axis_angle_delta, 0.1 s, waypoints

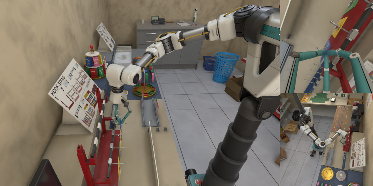R 602 -129 144, 2 0 -100, 100 -1 2, 2, tips 0 -9 199, 6 4 200, -5 4 200. Base. Camera 531 526 760, -5 -83 -55, -100 6 0

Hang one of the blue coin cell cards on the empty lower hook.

position: -0.2 -0.2 1.6; rotation: 0.80 -0.49 -0.35 0.1; gripper: 0.6; thumb: 0.0 -0.2 0.0; index: 0.2 0.1 0.0; middle: -0.2 0.1 0.0
base: 0.0 0.0 0.0
